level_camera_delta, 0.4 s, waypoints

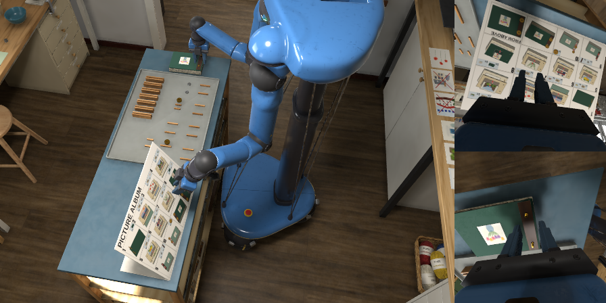R -129 1463 1488, 0 100 0, 99 0 -14, 36. L -174 1300 679, -50 87 3, -7 0 -100, 22. Base. Camera 1510, 0 84 54, 100 -1 0

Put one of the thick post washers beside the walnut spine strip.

R497452496501498500496 L500500500 B500500500
